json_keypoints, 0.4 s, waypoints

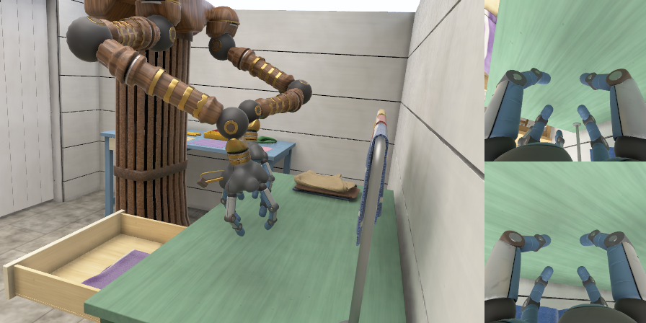R 609 -482 952, 17 23 -96, 17 95 25, 84, tips 0 -52 179, 52 0 179, 0 52 179, -52 0 179. L 500 -270 953, 17 -23 -96, 5 97 -22, 85, tips 0 52 179, 52 0 179, 0 -52 179, -52 0 179. Base. Camera 995 -1407 1343, -41 89 -22, 90 43 7
{"right": {"points": [588.7, -509.4, 1067.4, 600.3, -531.8, 939.1, 617.4, -432.6, 965.4], "thumb": [0.0, -51.9, 179.0], "index": [52.2, 0.1, 178.9], "middle": [-0.1, 51.8, 179.2], "ring": [-51.8, -0.1, 178.7]}, "left": {"points": [479.7, -243.1, 1067.8, 502.8, -219.0, 941.1, 497.4, -321.4, 964.3], "thumb": [0.0, 52.3, 178.8], "index": [52.5, 0.2, 179.1], "middle": [-0.2, -52.4, 179.2], "ring": [-52.3, 0.0, 178.8]}, "base": [0.0, 0.0, 0.000]}

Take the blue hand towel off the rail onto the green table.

{"right": {"points": [654.9, -565.6, 1079.8, 699.9, -546.7, 958.4, 708.6, -462.7, 1019.5], "thumb": [0.0, -52.0, 179.0], "index": [51.8, 0.1, 178.8], "middle": [-0.1, 51.9, 179.1], "ring": [-51.9, -0.1, 178.7]}, "left": {"points": [579.2, -200.3, 1079.0, 630.7, -213.2, 959.2, 635.2, -301.1, 1016.7], "thumb": [0.0, 52.7, 178.7], "index": [52.6, 0.2, 179.1], "middle": [-0.2, -51.8, 179.2], "ring": [-52.7, 0.0, 178.7]}, "base": [-0.1, 0.0, 0.000]}
